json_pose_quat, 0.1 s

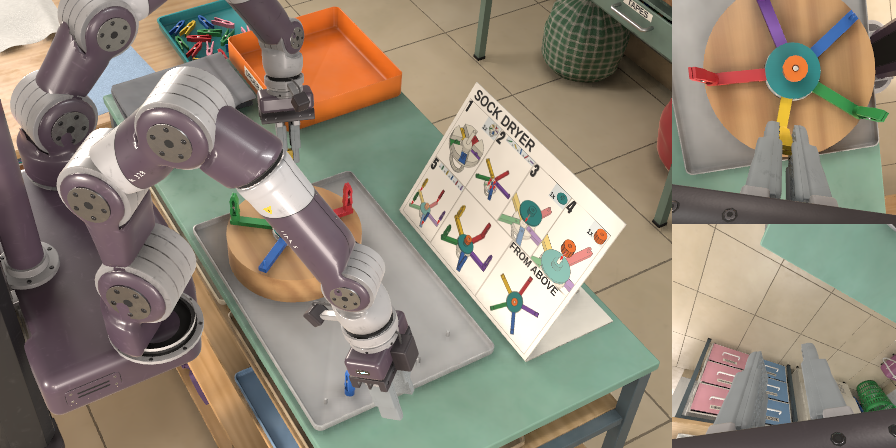R 297 -434 1151, 20 -21 -96, 78 63 3, 33. L 452 180 1041, -10 -29 -95, -95 32 1, 11. Base. Camera -159 -1072 2247, 35 62 -71, 87 -49 1
{"right": {"position": [0.297, -0.434, 1.151], "rotation": [0.135, 0.429, 0.892, -0.051], "gripper": 0.033}, "left": {"position": [0.452, 0.180, 1.041], "rotation": [0.128, 0.576, -0.802, 0.089], "gripper": 0.011}, "base": [0.000, 0.000, 0.000]}

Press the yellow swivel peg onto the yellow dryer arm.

{"left": {"position": [0.465, 0.217, 1.024], "rotation": [0.127, 0.562, -0.813, 0.084], "gripper": 0.000}}
